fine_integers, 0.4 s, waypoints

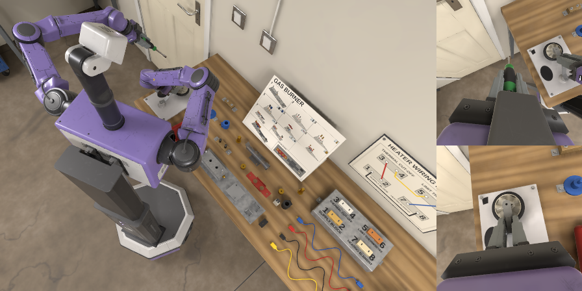R 498 48 71, 51 -26 -82, -45 -89 0, 17. L 602 239 211, 40 -42 -82, -85 -50 -16, 25. Base. Camera -275 -451 1250, 44 13 -89, 40 -92 7
49757,4779,7123,27920,-6563,8811,1670,60213,23922,21123,24374,-14722,8734,2502,0,0,0

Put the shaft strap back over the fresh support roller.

49740,4801,6753,27995,-6608,8788,3570,60192,23933,21163,24371,-14725,8747,901,-6,0,0
